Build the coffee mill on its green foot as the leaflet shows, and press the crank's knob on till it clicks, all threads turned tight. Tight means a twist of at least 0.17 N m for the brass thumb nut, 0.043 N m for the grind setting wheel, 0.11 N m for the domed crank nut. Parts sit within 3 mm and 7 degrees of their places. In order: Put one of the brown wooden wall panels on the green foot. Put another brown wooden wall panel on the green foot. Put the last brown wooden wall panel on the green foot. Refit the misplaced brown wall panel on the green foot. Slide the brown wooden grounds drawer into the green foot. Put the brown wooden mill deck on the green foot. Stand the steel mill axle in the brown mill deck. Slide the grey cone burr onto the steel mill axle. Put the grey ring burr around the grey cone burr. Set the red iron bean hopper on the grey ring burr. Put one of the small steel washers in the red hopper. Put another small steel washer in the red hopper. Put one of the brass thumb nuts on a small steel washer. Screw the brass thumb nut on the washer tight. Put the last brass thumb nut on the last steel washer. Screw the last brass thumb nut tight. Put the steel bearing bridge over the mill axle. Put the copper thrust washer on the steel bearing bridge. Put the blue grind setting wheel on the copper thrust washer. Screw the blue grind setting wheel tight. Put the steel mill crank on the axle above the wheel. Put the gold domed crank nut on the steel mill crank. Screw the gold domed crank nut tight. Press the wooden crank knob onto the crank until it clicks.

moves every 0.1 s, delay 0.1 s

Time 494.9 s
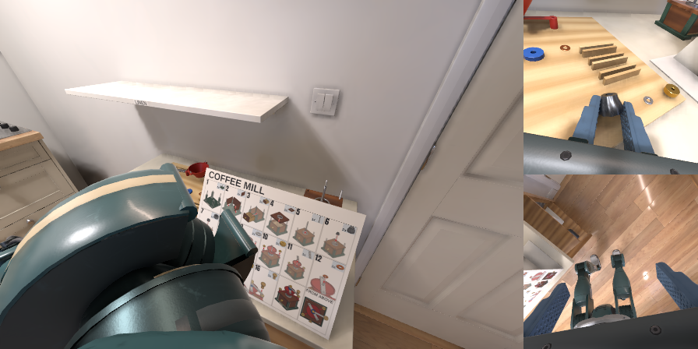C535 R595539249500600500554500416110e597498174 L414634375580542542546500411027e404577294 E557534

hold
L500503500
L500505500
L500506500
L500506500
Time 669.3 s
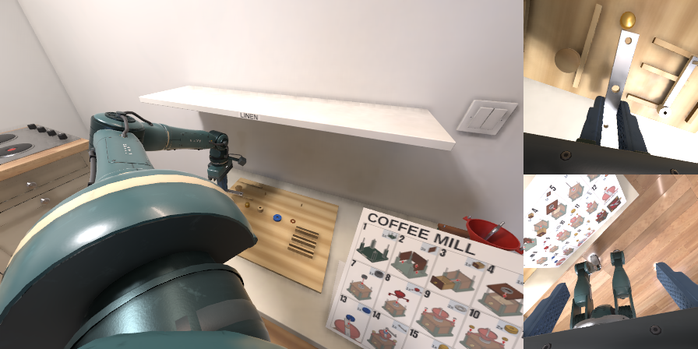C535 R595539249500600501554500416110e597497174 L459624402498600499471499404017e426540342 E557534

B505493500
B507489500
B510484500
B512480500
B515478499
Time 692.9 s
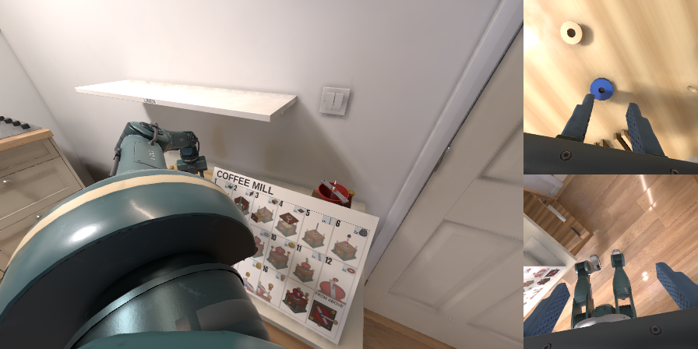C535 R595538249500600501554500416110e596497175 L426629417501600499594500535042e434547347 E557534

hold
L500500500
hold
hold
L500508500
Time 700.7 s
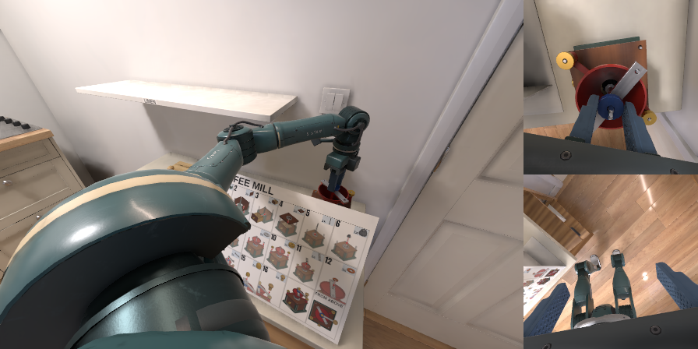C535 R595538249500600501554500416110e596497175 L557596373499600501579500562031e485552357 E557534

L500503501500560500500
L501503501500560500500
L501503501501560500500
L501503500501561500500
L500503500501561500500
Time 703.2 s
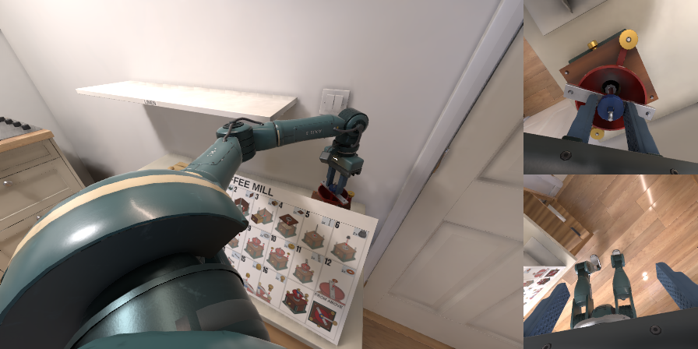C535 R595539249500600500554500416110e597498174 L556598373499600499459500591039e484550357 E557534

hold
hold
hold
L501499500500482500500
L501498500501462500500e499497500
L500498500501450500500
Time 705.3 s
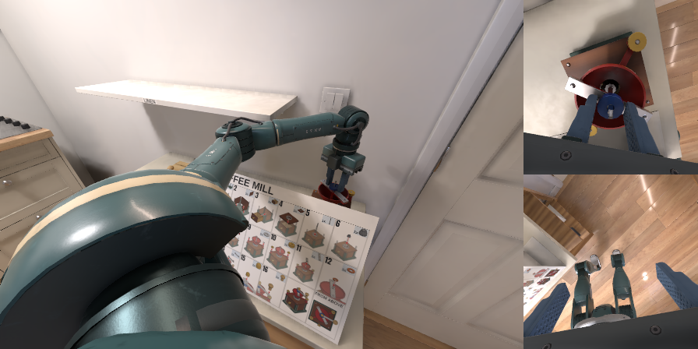C535 R595538249500600501554500416110e596497175 L557596373500600500564500424035e484550357 E557534

L500500500499440499500
L500500500500441500500
L500500500500441501500
L500500500499441500500
L500500500499441500500
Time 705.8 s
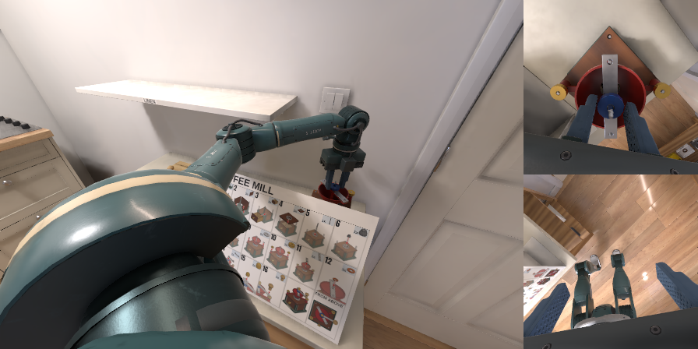C535 R595538249500600501554500416110e596497175 L557596373500600501597500523035e484551357 E557534

L500500500499441500500
L500500500500446500500
L500500500500455500465
L500500500500473500500
L500500500500490500500
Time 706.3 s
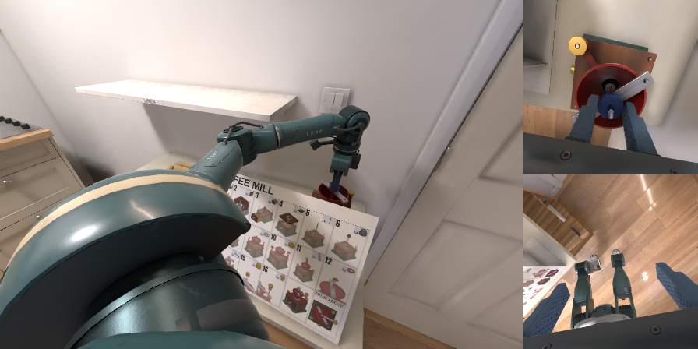C535 R595538249500600501554500416110e596497175 L557596373499600501539499592031e485553356 E557534

hold
hold
hold
L500502500499519500500
L499503500499538501500
L499503500500550501500
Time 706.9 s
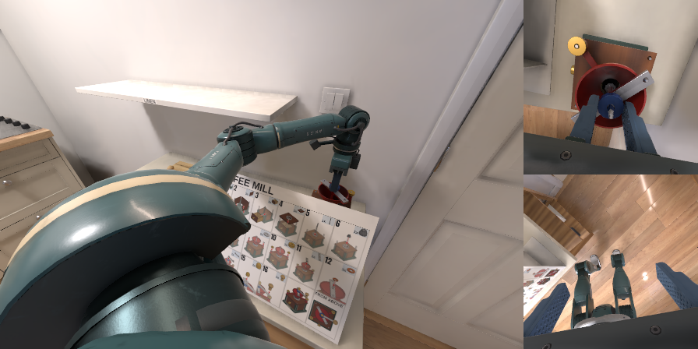C535 R595538249500600501554500416110e596497175 L557596373500600500552500585031e485553356 E557534

L500503500500557501500
L500503500500560501500e499495500
L500503500501560500500
L499503500501560500500
L500503501500559500500
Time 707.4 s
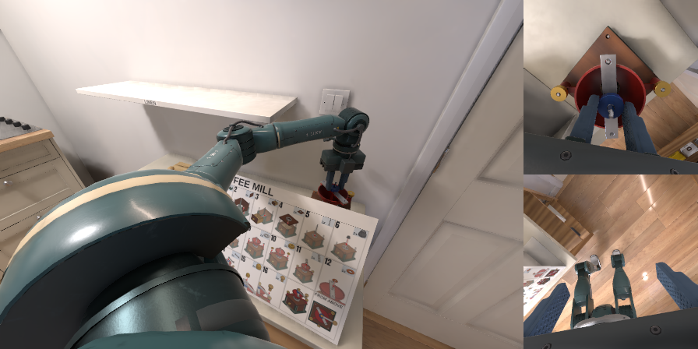C535 R595539249500600501554500416110e597497175 L557597373500600501600500498031e485552357 E557534

L500503501500559501500
L500503500501560500500
L500503500501560500500
L500503500501559500500
L500503501501559501500
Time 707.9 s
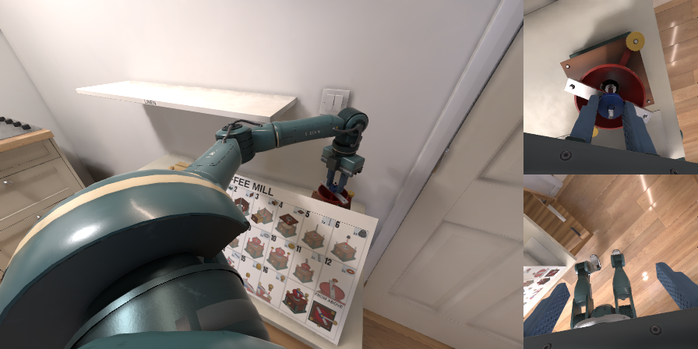C535 R595539249500600501554500416110e597498175 L557597373501600501544500410031e484551357 E557534

L500503501501560501500
L500503500501560500500
L500503500500560500500
L500503500500560500500
L500503500501559500500
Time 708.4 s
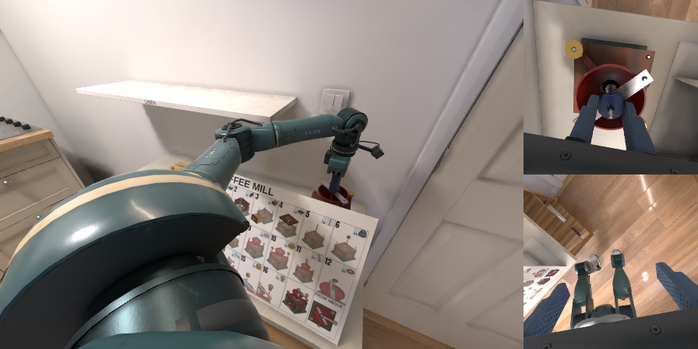C535 R595539249500600501554500416110e597498175 L557597373501600500440500420030e484551357 E557534

L500503500501559500500
L500503500501560500500
L501503500501560500500
L501503500501560500500
L500503500500560500500
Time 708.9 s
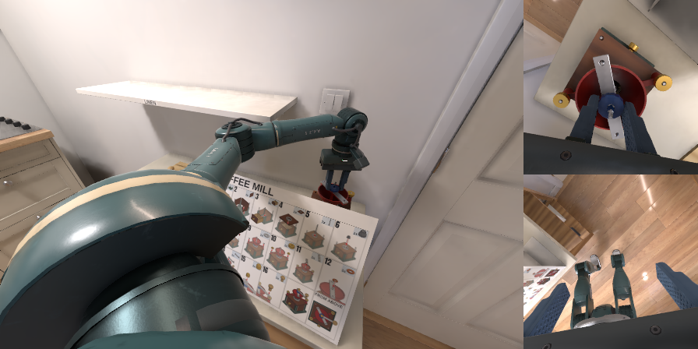C535 R595539249500600501554500416110e597497175 L557597373500600500401500517030e484550357 E557534

L500503500500559500500e500497500
L500503500501554500500
L500503500501546500500
L500502500500528501500
L500501500500510501510
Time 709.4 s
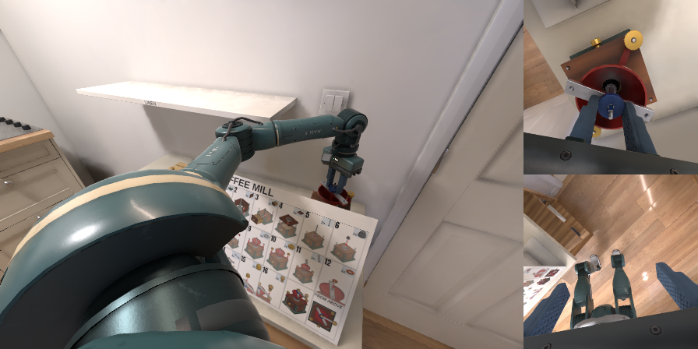C535 R595539249500600501554500416110e597498175 L557598373500600499456500590030e484550357 E557534

L500501500500502500505
L500500500500500500500
hold
hold
hold
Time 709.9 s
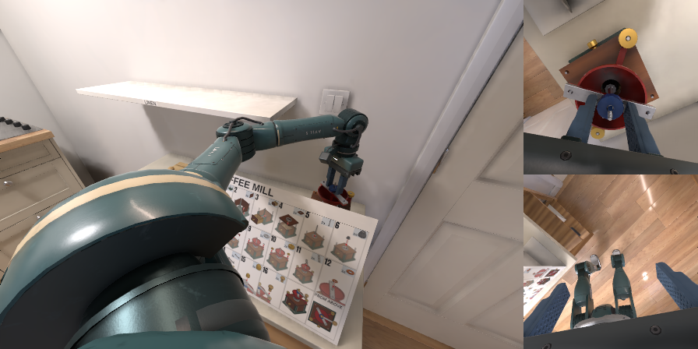C535 R595539249500600501554500416110e597498174 L557598373499600499460500591035e484550357 E557534

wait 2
L500500500500481500500
L500500499501461501500
L500500499500449501500
L501500500500444500500
L500500501500442500500
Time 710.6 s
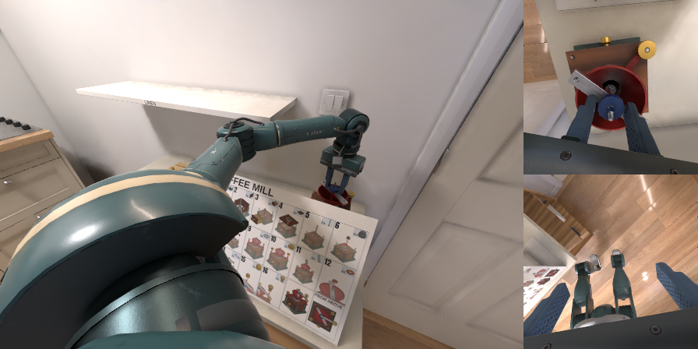C535 R595539249500600501554500416110e597498174 L557598372498600500422499563035e485550357 E557534

L500500500500441500500
L500500500500441500500
L500500500500441500500e498499500
L500500500499441499500
L500500500499440499500
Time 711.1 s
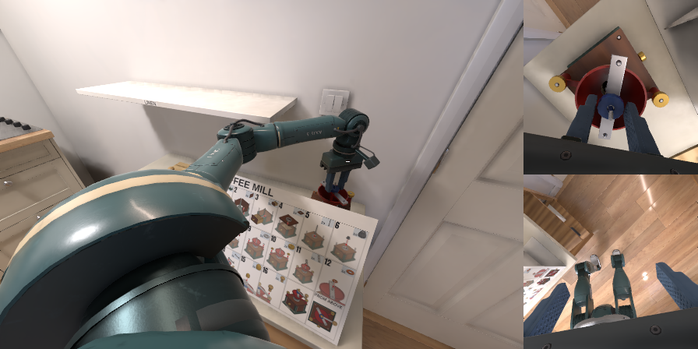C535 R595539249500600500554500416110e597498174 L557598373499600500408499461035e485551357 E557534

L500500500500440500500
L500500500500441500500
L500500499500441500500
L500500500499441500500
L501500500499441500500
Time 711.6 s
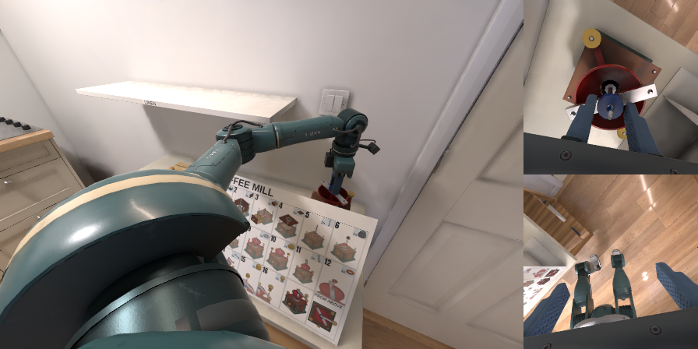C535 R595539249500600501554500416110e597498174 L557598373500600500493500400035e484552357 E557534

L500500501500441500500e499500500
L500500500500441500500
L500500500500440500500
L500500500499440500500
L500500500499441500500
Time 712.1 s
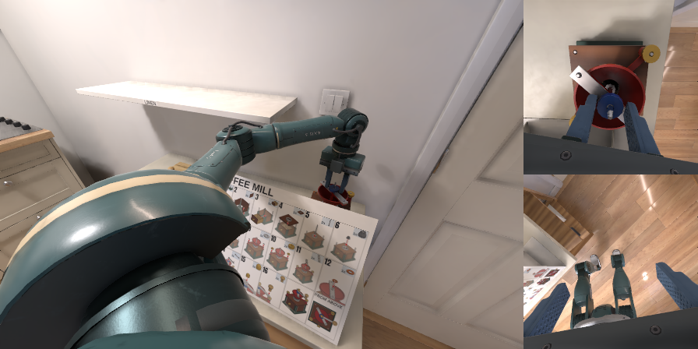C535 R595539249500600501554500416110e597498174 L557598373500600501586500449035e484552356 E557534

L500500500500441500500
L500500500500441500500e499500500
L500500500499441500500
L499500501499441500500
L500500500500446500500
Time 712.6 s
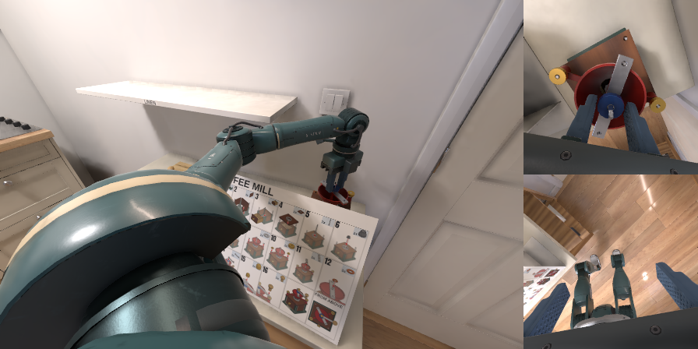C535 R595539249500600500554500416110e597497175 L557597373500600501585500553035e484553356 E557534

L500500500500455500465
L500500500500473500500
L500500500500490500500
hold
hold
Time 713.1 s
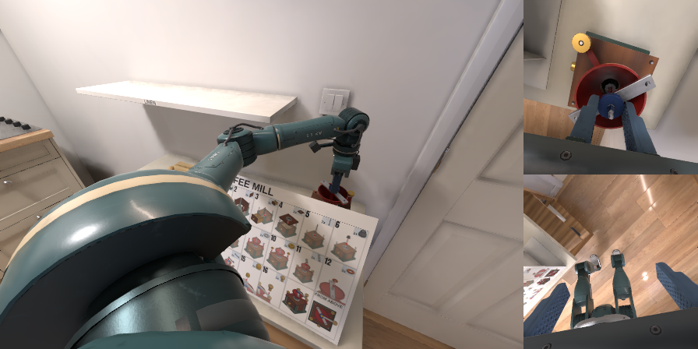C535 R595539249500600501554500416110e597497175 L557597373499600501536499593030e485553356 E557534

hold
L500502500499519501500
L499503500499538501500
L499503500500550501500
L499503500500557500500
L500503500500560500500
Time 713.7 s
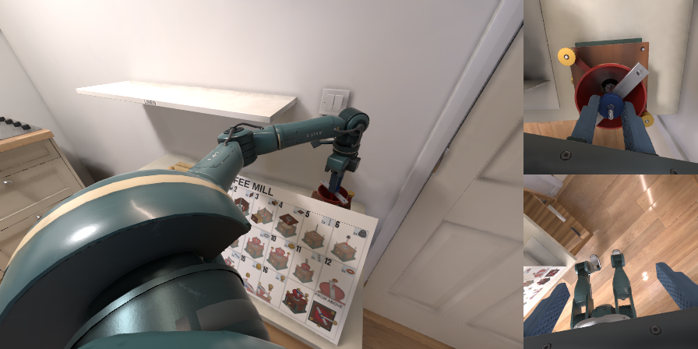C535 R595539249500600501554500416110e597497175 L557597373499600500574500568029e485553356 E557534

L500503500501560501500
L500503500501559501500
L500503501500560500500
L500503501500560500500e497494501
L500503501501560500500
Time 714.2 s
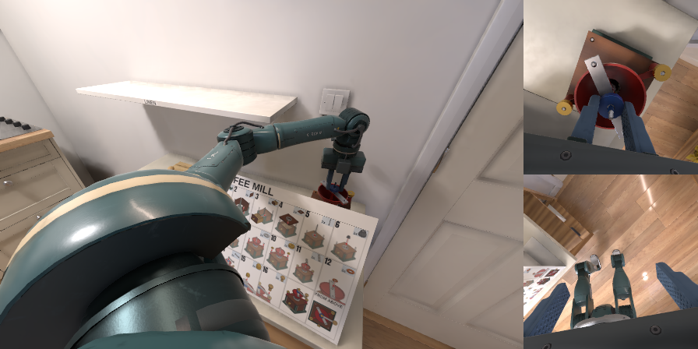C535 R595539249500600501554500416110e597498175 L557597373499600501594501466029e485552357 E557534

L500503500501560500500
L500503501500560500500
L500503501500559500500
L500503500501559500500
L500503500501560500500
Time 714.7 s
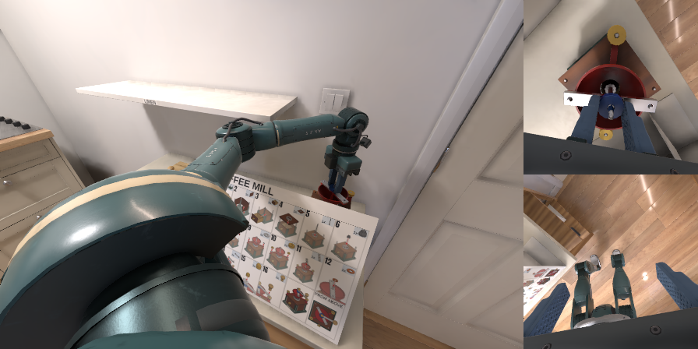C535 R595538249500600501554500416110e597497175 L557597373500600500512500401029e484550357 E557534

L501503501500560500500
L501503501500560500500
L501503500501560499500
L500503500501560499500
L500503500500560500500
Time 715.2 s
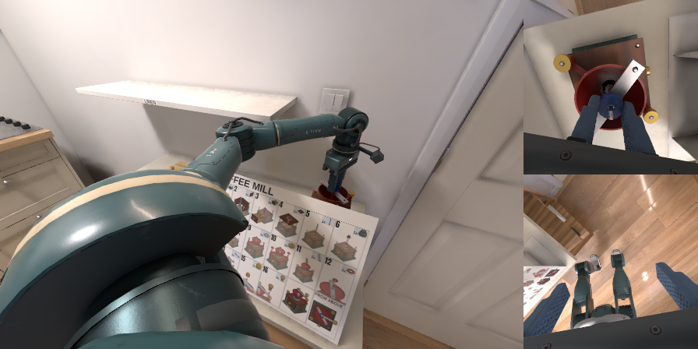C535 R595538249500600501554500416110e597497175 L557597373500600500417500444029e484550357 E557534

L501503500500560500500
L501503500500560500500
L501503500500560500500
L500503500500559500500
L500503500500554499500
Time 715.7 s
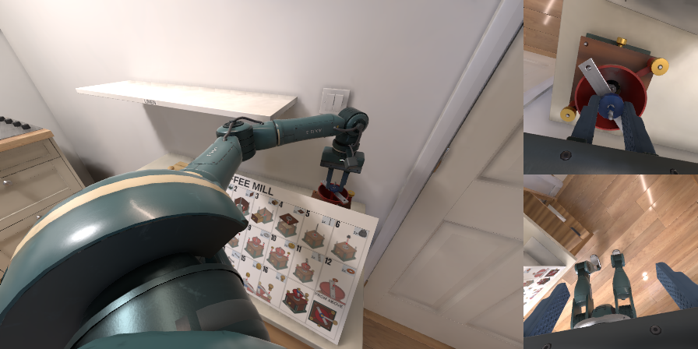C535 R595538249500600501554500416110e597497175 L557597373499600499412500548029e485550357 E557534

L500503500500546499500
L500502499500528500500
L501501499500511500510
L501501500500502500506
hold
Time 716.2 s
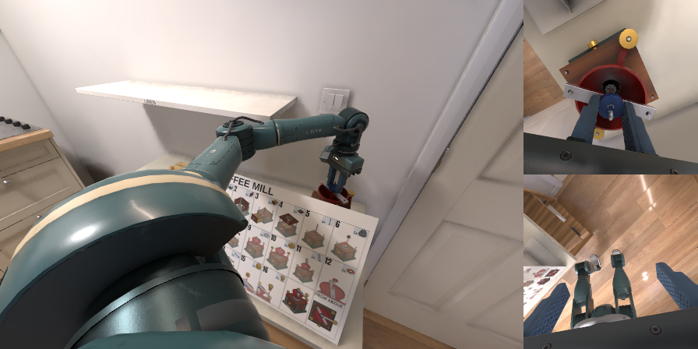C535 R595538249500600501554500416110e596497175 L557597373499600499459500591030e484549357 E557534

L500500500
hold
hold
L500500500500482500500
L500499500501462500500e499498500
L500500500501449501500
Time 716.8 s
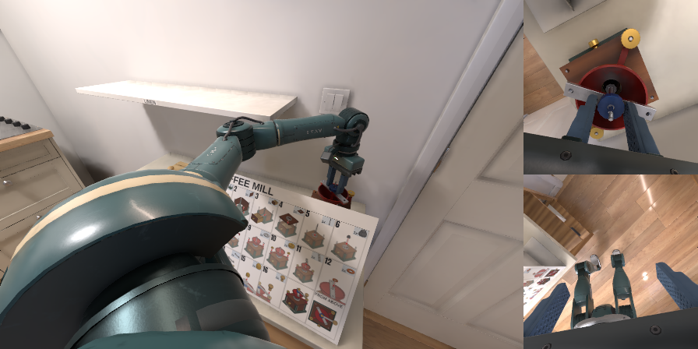C535 R595538249500600501554500416110e596497175 L557597373499600499450500587035e484550357 E557534

L500500500500444500500
L500501500499441500500
L500500500500441500500
L500500500500441500500
L500500500500441499500
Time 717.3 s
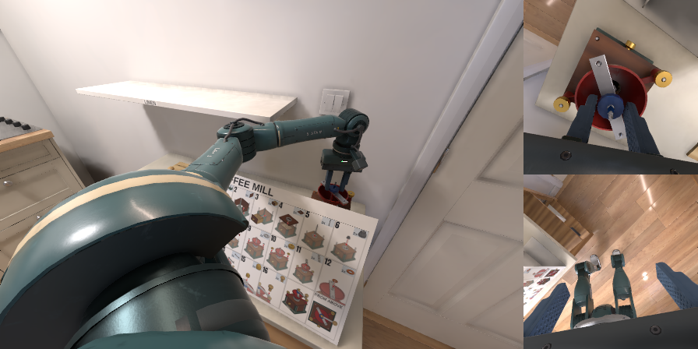C535 R595539249500600500554500416110e597498174 L557598373499600500400499503035e485550356 E557534

L500500500500440499500e499497501
L500500500499441500500
L500499500499441500500
L500500499500441500500
L500500500500441500500
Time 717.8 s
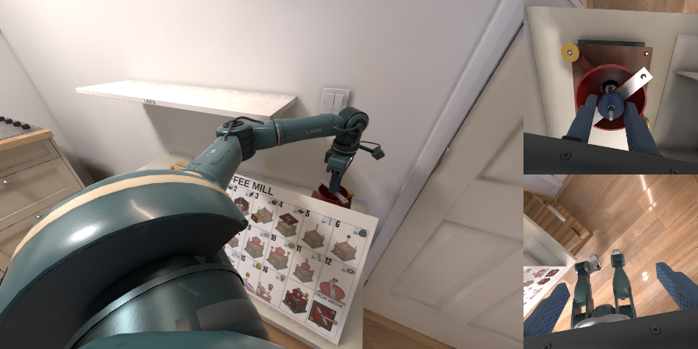C535 R595538249500600501554500416110e596497175 L557597373499600499452499413035e484550357 E557534

L500500500500440499500
L500500500500440499500
L500500500500441500500
L500500500499441500500
L501500500499441500500
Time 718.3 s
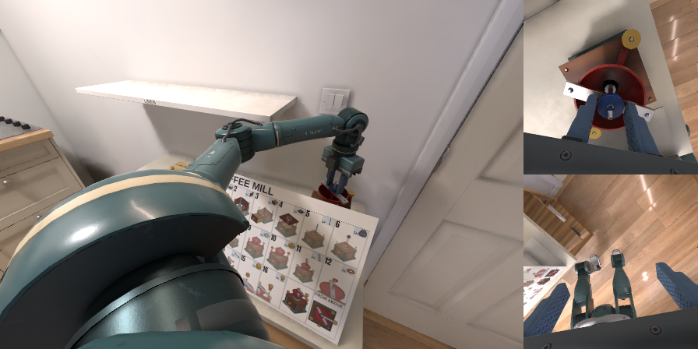C535 R595538249500600501554500416110e597497175 L557597373500600501556500417035e484551357 E557534

L500500501500441500500
L500500500500441500500
L500500500500441500500
L500500500500440500500
L499500500499440500500
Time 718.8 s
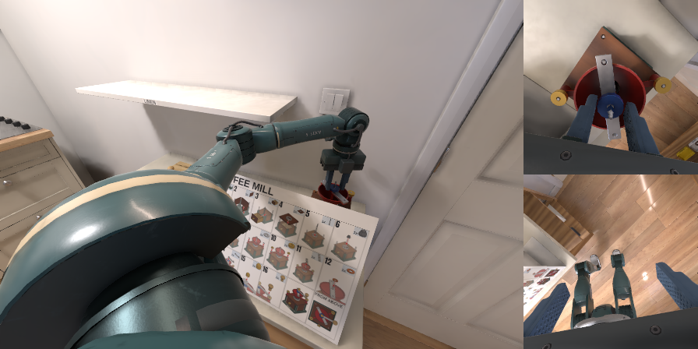C535 R595538249500600500554500416110e596497175 L557597373500600501599500511035e484552356 E557534

L500500500499442499500
L500500500500447500500e500498500
L500500500500454500465
L500500500500472500500
hold
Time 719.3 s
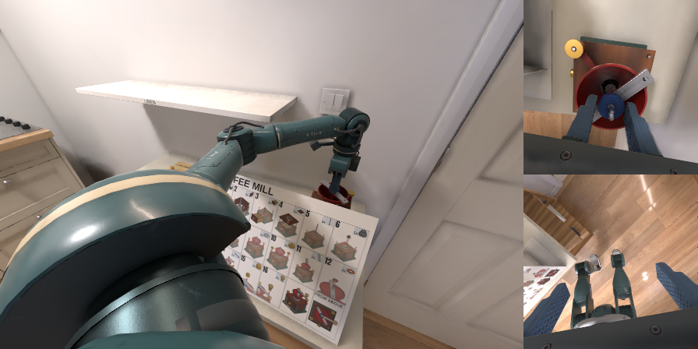C535 R595538249500600501554500416110e596497175 L557597373499600501544499590034e485552356 E557534

L500500500500499500500
hold
hold
L500502500500519500500
L500503500499539501500
L499503501500551501500
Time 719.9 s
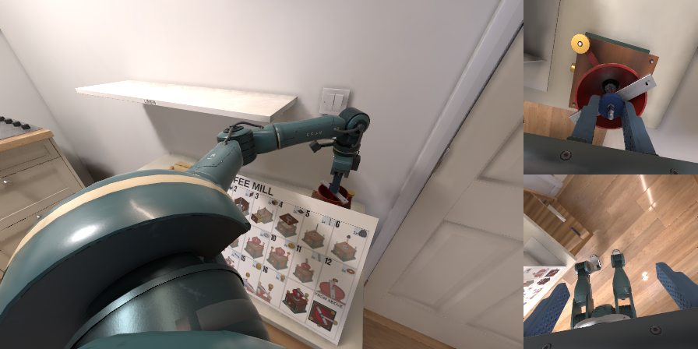C535 R595538249500600501554500416110e597497175 L557597373499600501545499589029e485553356 E557534

L499503501500556501500
L499503500500559501500
L500503500501560501500
L500503500501560500500
L500503501500560500500
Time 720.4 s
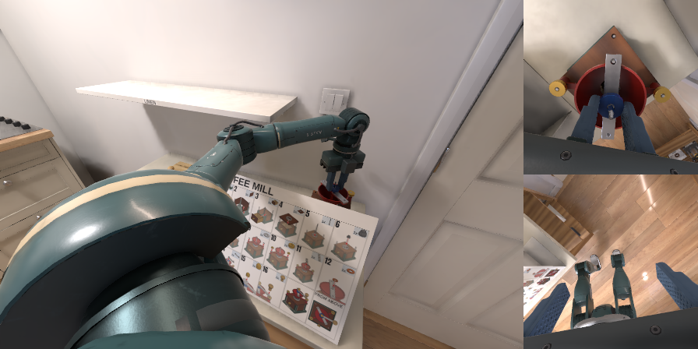C535 R595538249500600501554500416110e597497175 L557597373499600501600501509029e485552357 E557534

L500503501500560500500
L500503501501560500500
L500503500501560500500
L500503500501560500500
L500503501501560500500
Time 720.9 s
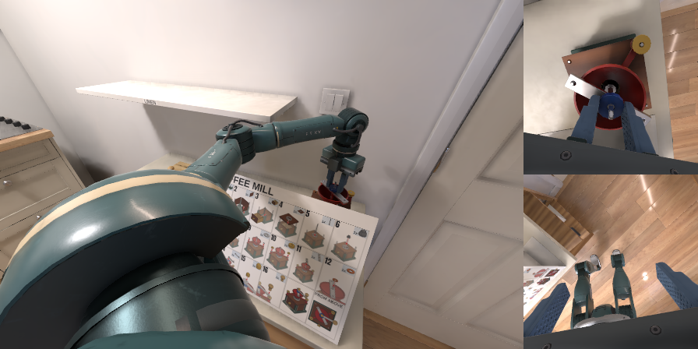C535 R595538249500600501554500416110e597497175 L557597373500600501553500415029e484551357 E557534

L500503501501560500500
L500503501501560501500
L500503500501560501500e499497500
L500503500501560500500
L500503500501560500500
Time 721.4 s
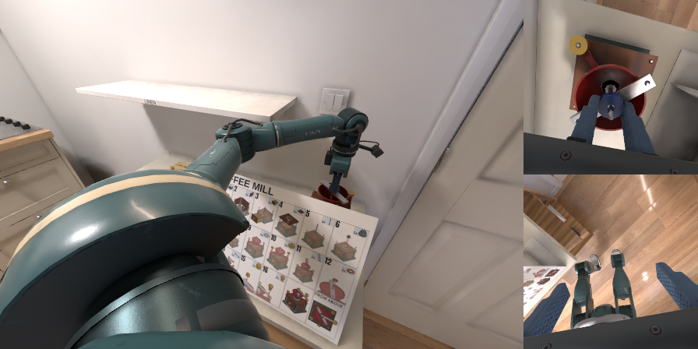C535 R595538249500600501554500416110e597497175 L557597373500600500449500414029e484550357 E557534

L500503500501560500500
L501503500500560501500
L501503500500560501500
L500503500501560500500
L500503500500560500500
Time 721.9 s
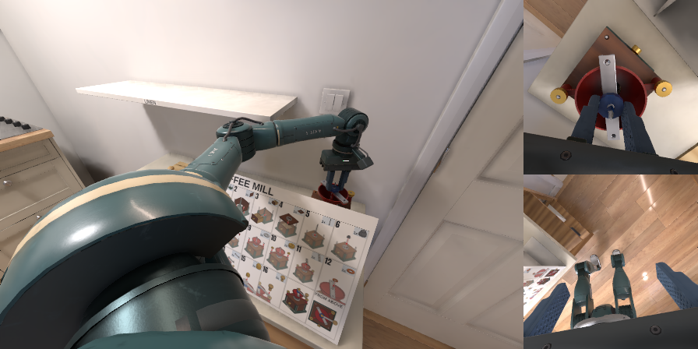C535 R595538249500600501554500416110e597497175 L557598373499600499400499506029e484550357 E557534

L500503500500560500500
L500503500500555500500
L500503500500546500500
L500502500500528500500
L501501500500511500510
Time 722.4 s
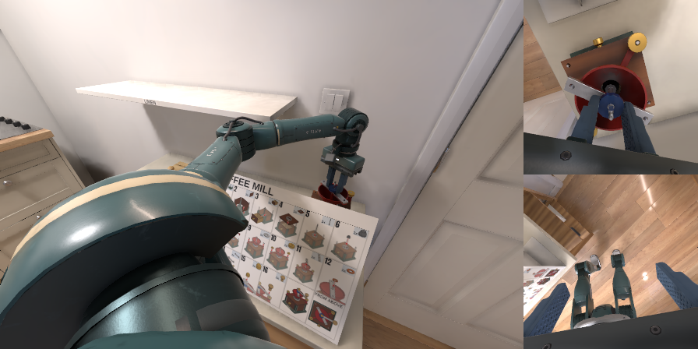C535 R595538249500600501554500416110e597497175 L557598373499600499451500587029e484550357 E557534

L500501500500503500506
hold
hold
hold
hold
L501500499501481500500e499497500
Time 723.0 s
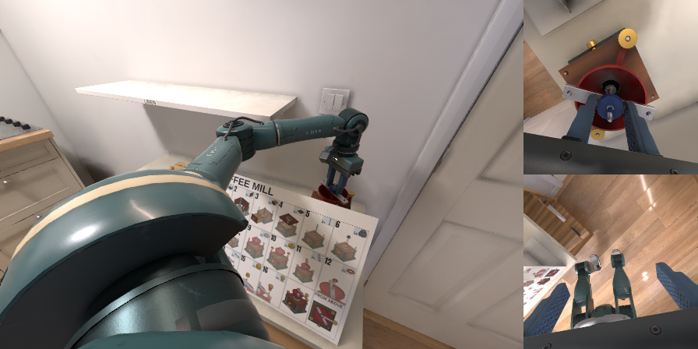C535 R595538249500600501554500416110e597497175 L557598373499600499460500592035e484550357 E557534

L501500499501461500500
L500500500500449500500
L500500500499444500500
L500500500499441500500
L500500500500441500500
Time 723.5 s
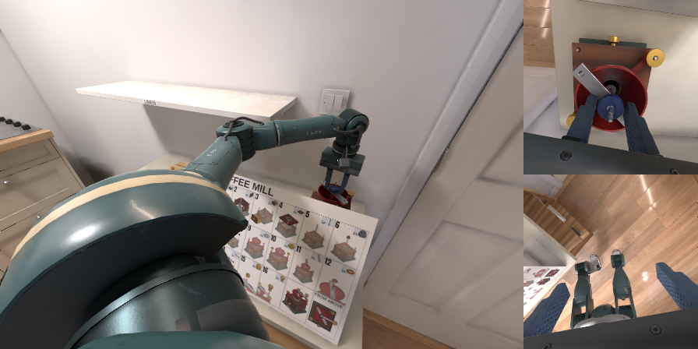C535 R595539249500600500554500416110e597498174 L557598373499600500411499545035e484550357 E557534

L500500500500441500500
L500500500500441500500
L500500500500441500500
L500500500500441500500
L500500500499441500500e498499500
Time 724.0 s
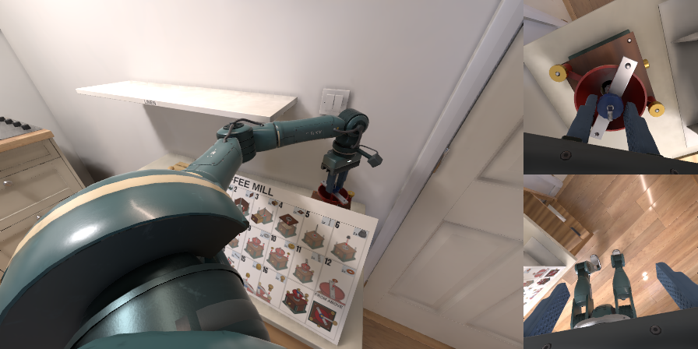C535 R595539249500600501554500416110e597498174 L557598373499600500419499442035e484551357 E557534

L501500500499440499500
L501500500500440500500
L500500500500441500500
L500500500500441500500
L500500500500441500500
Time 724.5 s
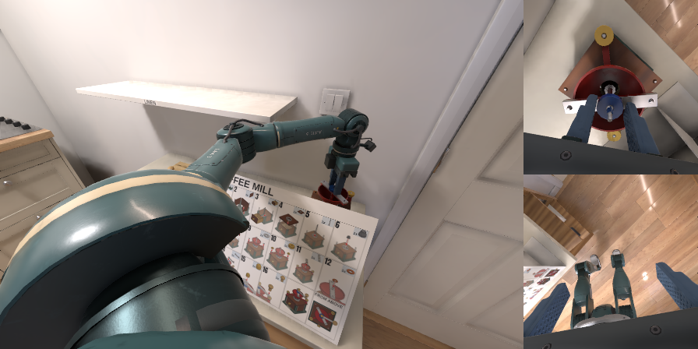C535 R595539249500600501554500416110e597497174 L557598372500600500515500401035e484551357 E557534

L500500500500441500500
L500500500500441500500
L500500500500440500500
L500500500499440500500e500499500
L500500500499441500500
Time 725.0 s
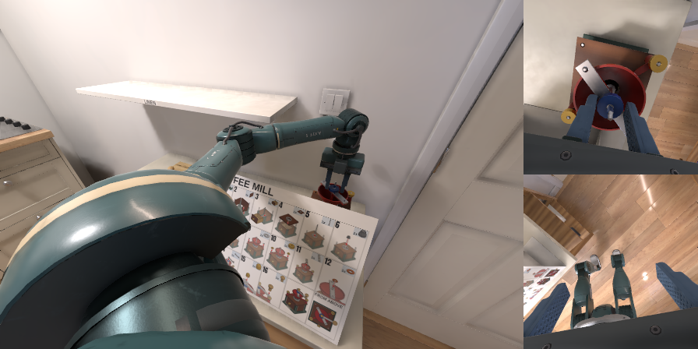C535 R595539249500600501554500416110e597497174 L557598373500600501595500468035e484552356 E557534

L499500501500441500500
L500500500500441500500
L500500500500442500500
L500500500500446500500
L500500500500454500465
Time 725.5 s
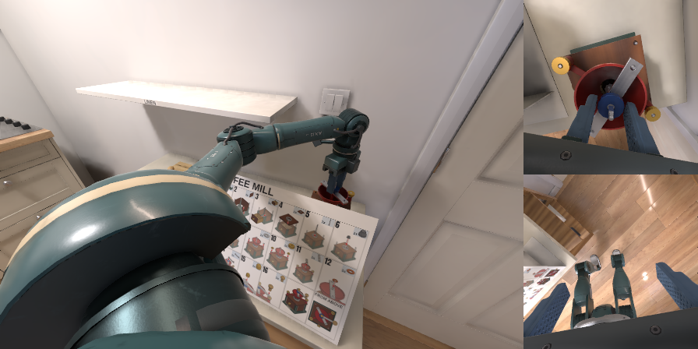C535 R595539249500600501554500416110e597497174 L557598373499600501572500569035e485553356 E557534

L500500500500473500500
L500500500500490500500
hold
hold
hold
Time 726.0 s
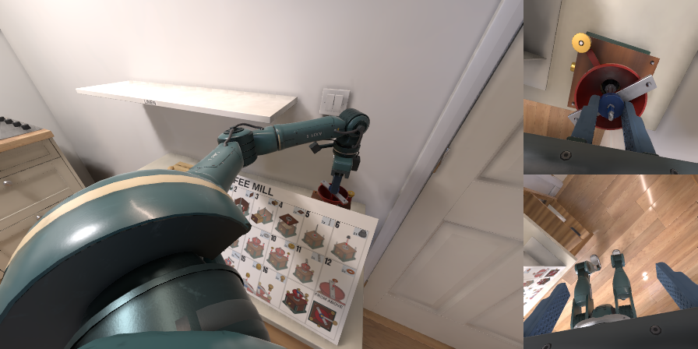C535 R595539249500600500554500416110e597497174 L557598373499600501536499593029e485553356 E557534

L500502500499519500500
L500503500499538501500
L499503500500550501500
L499503500500556500500
L499503500500559500500
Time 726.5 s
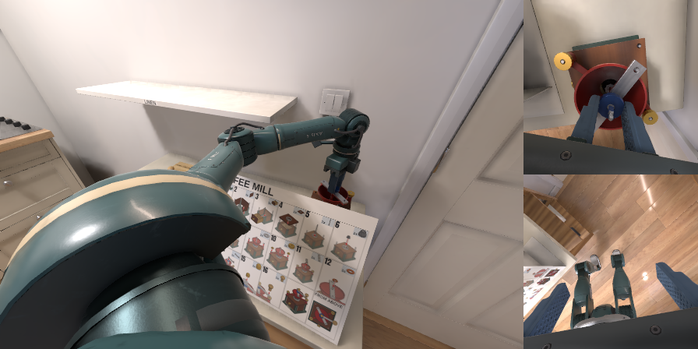C535 R595539249500600501554500416110e597497175 L557598373499600501580500560029e485553356 E557534

L500504500500560501500
L500505501500560501500
L500506501500560500500
L499508501501559500500e497498501
L500510500501559500500e497497501
